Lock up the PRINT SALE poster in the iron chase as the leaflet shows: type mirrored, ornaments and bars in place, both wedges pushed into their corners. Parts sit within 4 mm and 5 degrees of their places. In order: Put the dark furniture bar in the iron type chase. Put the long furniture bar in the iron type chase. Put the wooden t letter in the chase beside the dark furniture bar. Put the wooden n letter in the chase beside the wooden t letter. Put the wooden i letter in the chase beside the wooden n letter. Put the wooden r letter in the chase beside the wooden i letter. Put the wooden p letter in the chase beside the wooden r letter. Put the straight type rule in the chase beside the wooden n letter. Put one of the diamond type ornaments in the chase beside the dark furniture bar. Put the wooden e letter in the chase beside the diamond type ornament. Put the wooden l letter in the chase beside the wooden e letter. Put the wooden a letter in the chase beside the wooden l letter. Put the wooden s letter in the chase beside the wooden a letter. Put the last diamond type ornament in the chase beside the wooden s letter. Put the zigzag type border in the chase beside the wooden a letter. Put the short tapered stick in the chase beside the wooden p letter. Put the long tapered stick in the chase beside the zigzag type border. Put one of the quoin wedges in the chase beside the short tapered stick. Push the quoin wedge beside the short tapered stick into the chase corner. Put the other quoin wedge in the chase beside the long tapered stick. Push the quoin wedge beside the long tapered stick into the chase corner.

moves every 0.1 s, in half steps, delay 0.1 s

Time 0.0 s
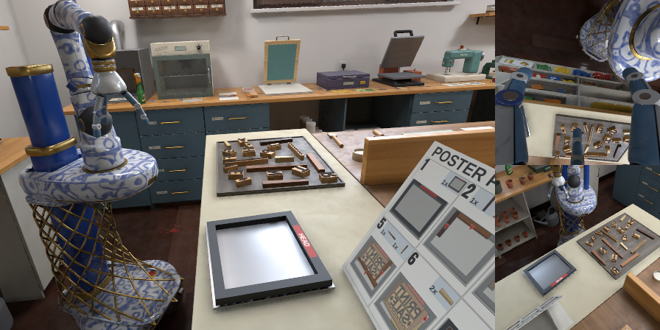C523 R401554469500600501525499597142t500418647i571541647m429541647e347481528

hold
R500494500
R500480500e500482500
R500464500e500464500
R500454500e500456500
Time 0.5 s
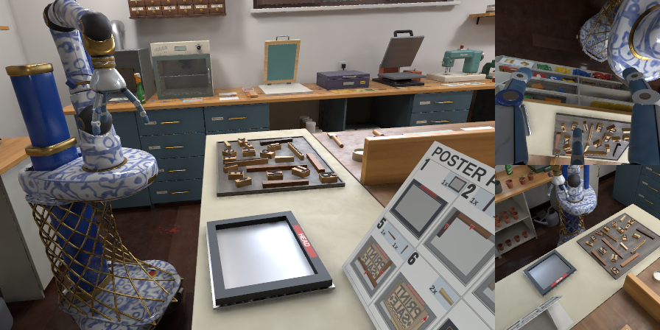C523 R401550469501600501525499597142t500418647i571541647m429541647e346477528

R500450500e500458500
R500452500e500458500
R500458500e500458500
R500466500e502458500
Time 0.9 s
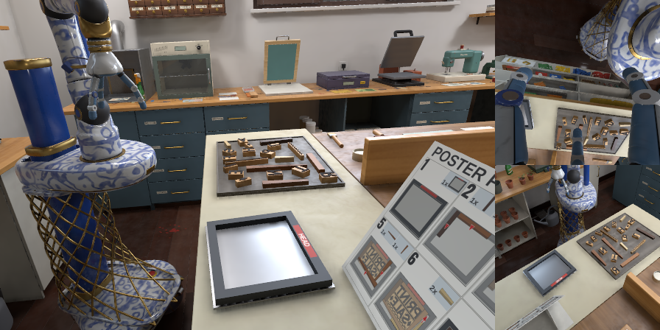C523 R401540469501600501525499597142t500418647i571541647m429541647e346468528

R500482500e502468498
hold
hold
hold
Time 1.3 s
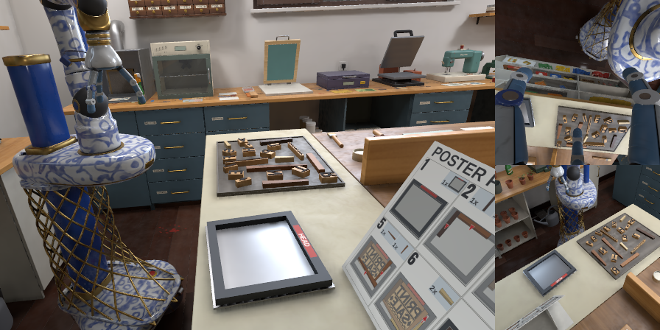C523 R401538469500600501525499597142t500418647i571541647m429541647e347464528

hold
hold
B502498502
B508492507
B516484513
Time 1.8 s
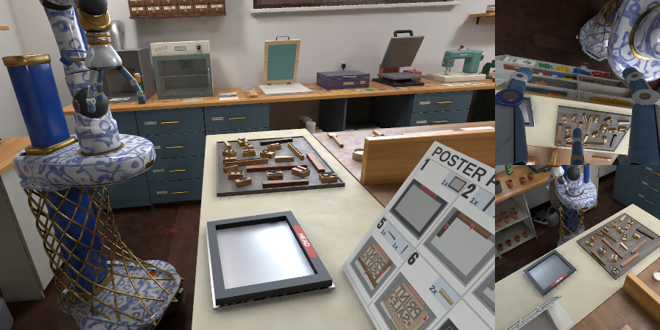C523 R402537468501600500524499597142t500418647i571541647m429541647e348464526

B524477519
B530471525
B536465530
B541460534
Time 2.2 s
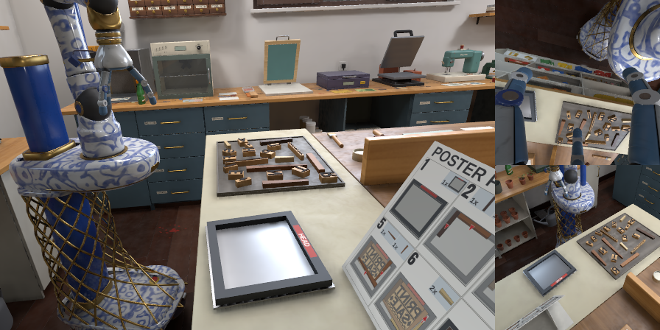C523 R416537458501600500517499599142t500418647i571541647m429541647e357464512

B546457537
B548455539
B549454540
B549454539
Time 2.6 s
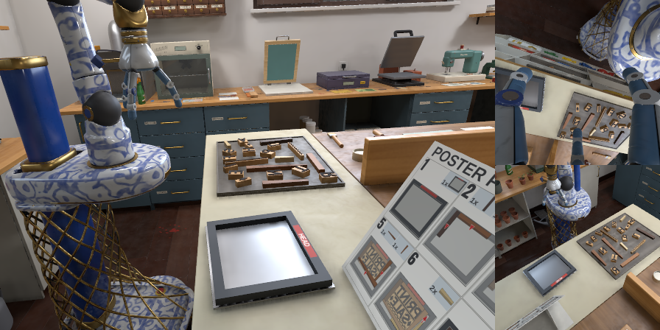C523 R438537443500600501505499600142t500418647i571541647m429541647e373464490

B548455538
B545457536
B541461533
B535466529
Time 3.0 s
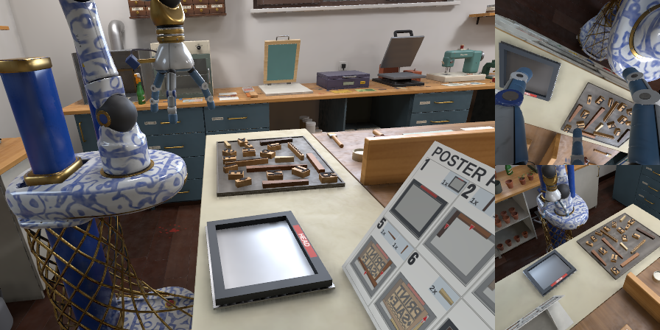C523 R461537431500600501495499600142t500418647i571541647m429541647e392464472

B529472524
B522478518
B515486512
B507493506
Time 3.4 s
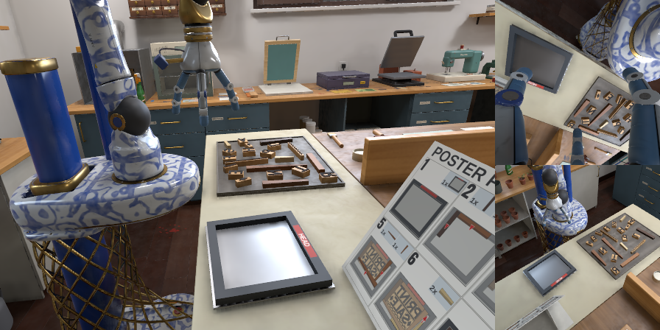C523 R474538426500600501489499599142t500418647i571541647m429541647e402464463

hold
hold
hold
hold
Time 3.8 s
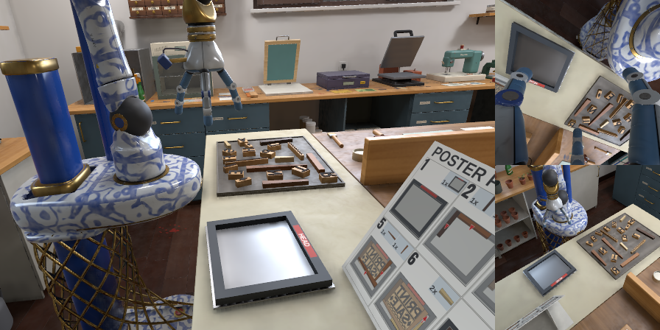C523 R474537426500600501489499599142t500418647i571541647m429541647e402464462

hold
R505496511500508500500t500502500i499499500m501499500
R515494526500518500500t500507500i494497500m506497500
R523502548500530500500t500512500i490494500m510494500
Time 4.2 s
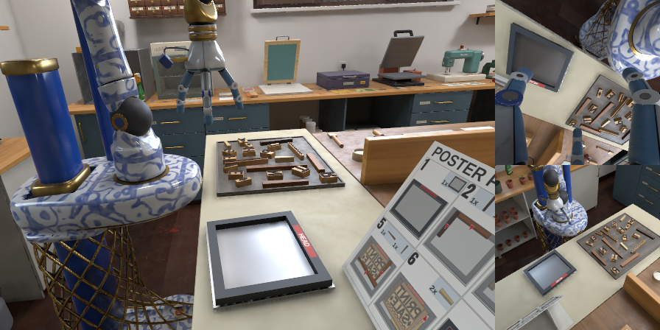C523 R476537429500600501495499600142t500421647i569539647m431539647e402464462

R530512567500540500500t500511500i490495500m510495500
R534522591500554500500t500509500i491495500m509495500
R537530611502564500500t500506500i491495500m509495500
R537536619502570498500t500505500i491494500m509494500
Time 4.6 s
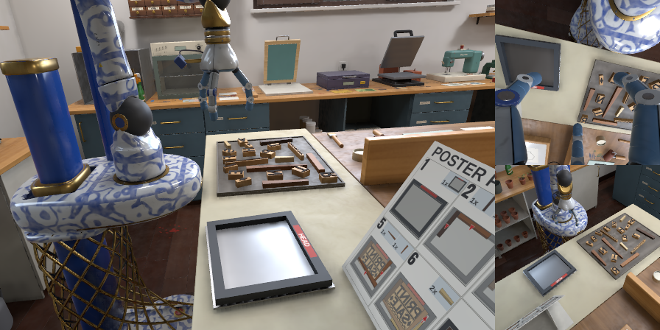C523 R482541447500600500533500594114t500434647i556533647m444533647e404464463

R537538619502572498500t500505500i491495500m509495500
R539538618502570498500t500506500i491495500m509495500
R541538618502570498500t500507500i490495500m509495500
R541540618504572498500t500508500i491494500m509494500
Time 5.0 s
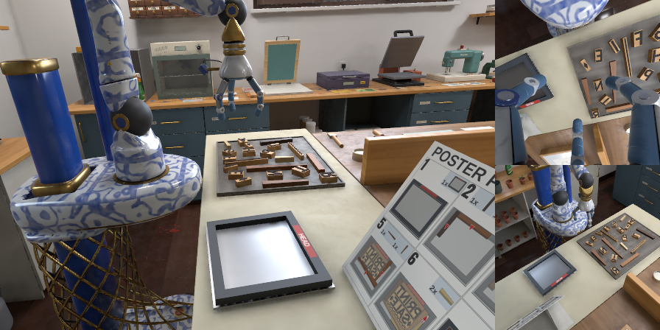C523 R491549473500600499576501565093t500441647i545526647m455526647e413463464

R543540618504572498500t500508500i490494500m510494500
R543538616504570500500t500508500i490494500m510494500
R543538618504570500500t500508500i489494500m511494500
R543540618504570498500t500510500i489494500m511494500
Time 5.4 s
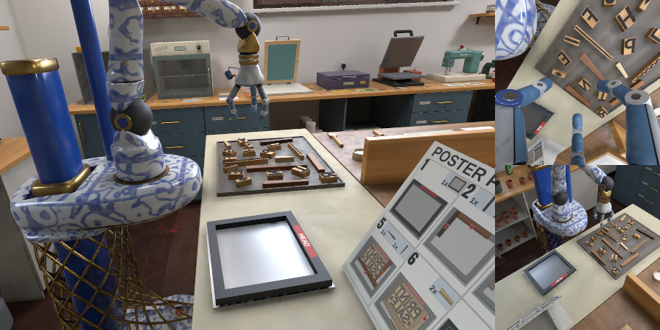C523 R499558498499600500598501518068t500451647i534519647m466519647e432465464

R543540618502570498500t500512499i495497499m505497499
R543540618502572498500t500512499i495497499m505497499
R543540618502572498500t500512500
R543540618502570496500t500507498i488493496m512493496
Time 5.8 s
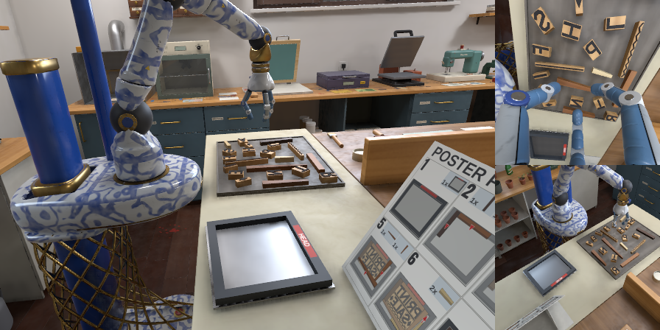C523 R508566523499600499594501466047t500466646i526515646m473515646e452473473

R543540618502570496500t500501500i499500500m501499500
R543540616502572498500t500502500i499499500m501499500
R543540616502572498500t500514496i488493494m513493494
R541540612502568496500t500500501i503502501m497502501
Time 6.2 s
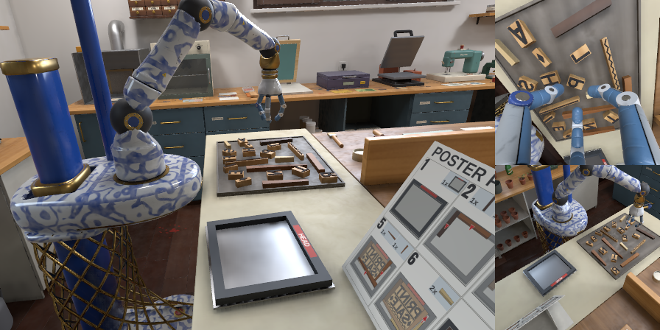C523 R517574548498600499564500423034t500472645i520512645m480512645e466487491

R538540604502562496500t500498501
R532536585502552496500
R525534564502540496500
R517528540502526498500
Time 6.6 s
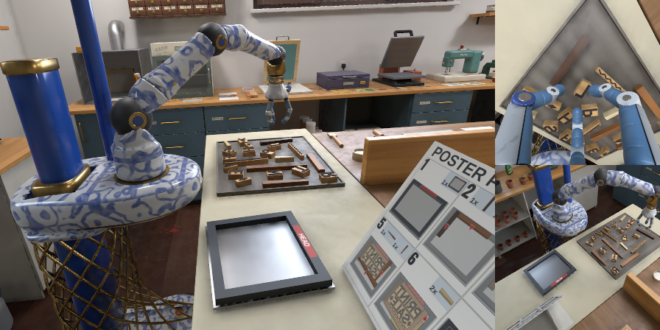C523 R523582567499600499530500405042t500471646i525515646m475514646e471504507

R511524523502514498500
R507514509502506498500
hold
hold
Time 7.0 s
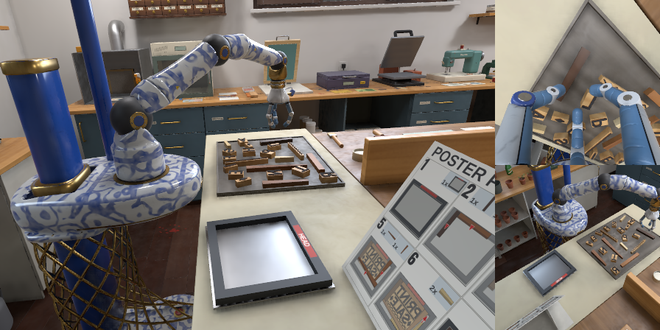C523 R525585570500600500523500403043t500470646i525515646m474515646e472508509

hold
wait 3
R502498500
hold
hold
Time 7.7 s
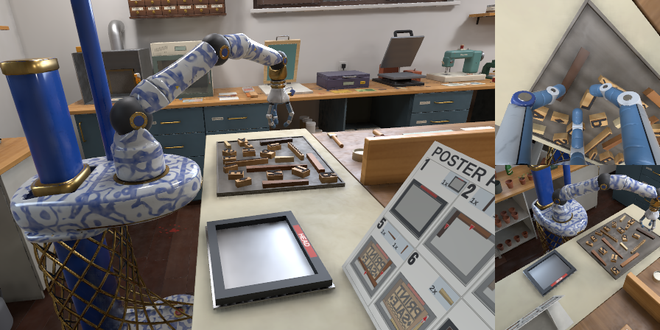C523 R525585570500600500523500403043t500470646i525515646m474515646e472508509

hold
R496508502
R495518507
R493532511
R491540511500498500500
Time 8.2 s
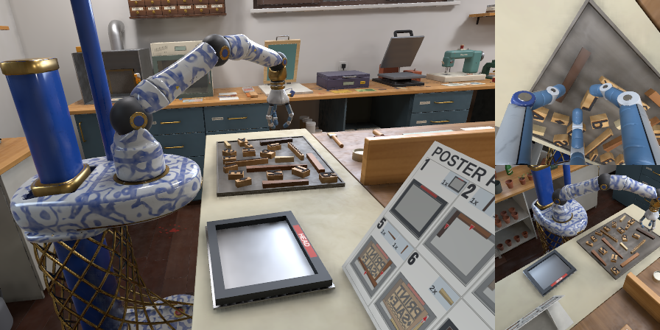C523 R524588571500600500523500403043t500470646i525515646m474515646e472510510

R491534509
R495520507
R498510502
hold
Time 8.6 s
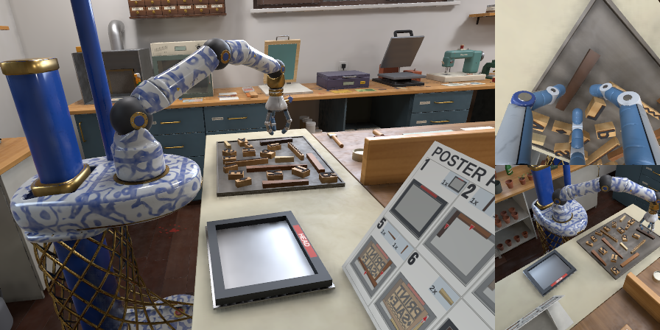C523 R523594572500600500524500403043t500470646i525515646m474515646e472512512

hold
hold
R500508498
R500516498e508506495
R502526498500502500500
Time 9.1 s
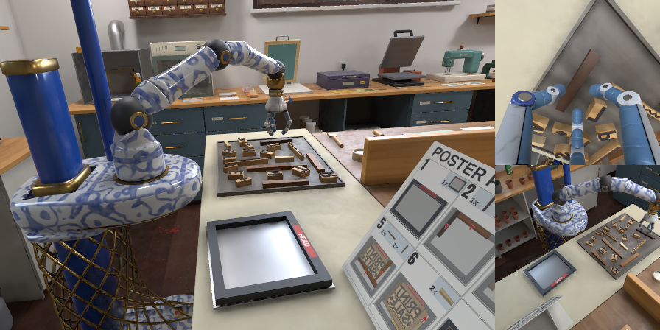C523 R523596572500600500524500403043t500470646i525515646m474515646e473512511

R500530500
R500530500
R500526500t500502500i498499500m502499500
R500518500t500508500i496497500m504498500
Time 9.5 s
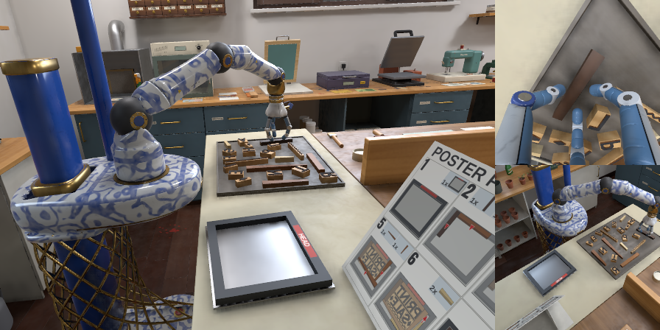C523 R523602572500600500523500403043t500470646i525515646m474515646e474515512

R500510500t500504500
R500506500t500504500i496498500m504498500
R500502500t500504500i496498500m504498500
Ri496498500m504498500
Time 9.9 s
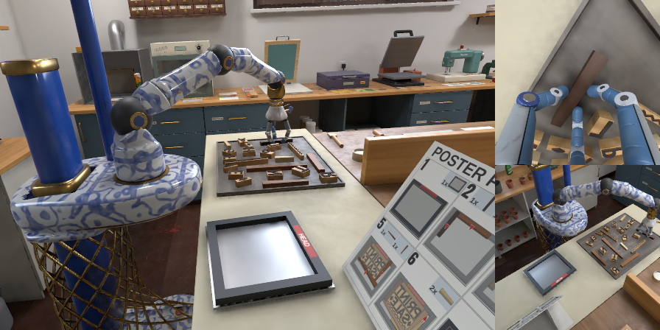C523 R523604572500600500523500403032t500476646i521512646m479513646e474516512

Rt500501500i499499500m501499500
Rt500502498i497498498m503497498
hold
Rt500505499i496497499m504497499
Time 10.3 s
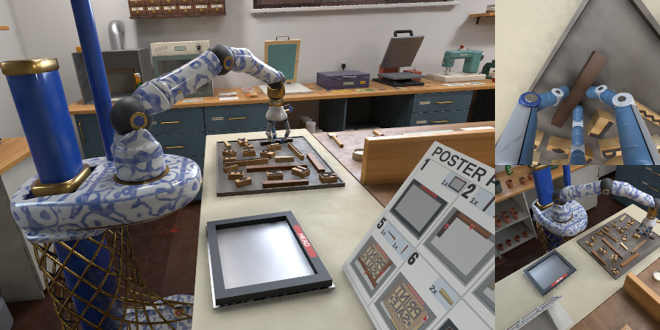C523 R523604572500600500523500403028t500477646i519512646m481512646e474516512

Rt500505499i498497500m502498500
R500498500
R500490500m501497499
R500480500
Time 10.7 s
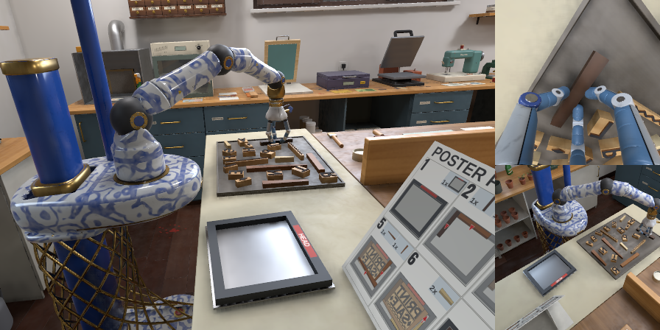C523 R523604572500600500523500403027t500478647i518511646m482512646e474516512

R500468498
R498460496
R496466484
R496476468i499496499
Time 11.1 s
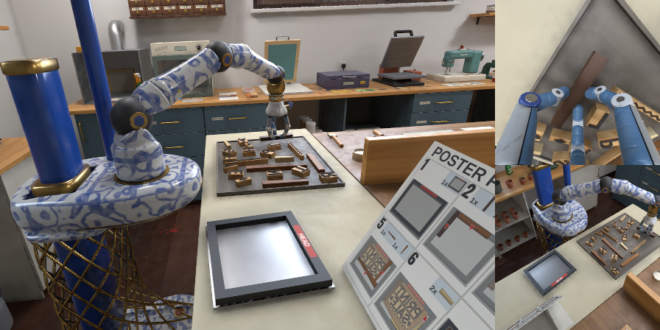C523 R523597572500600500523500403027t500478647i518511646m482511646e473511510

R494484444
R489486421
R482488395
R480492375
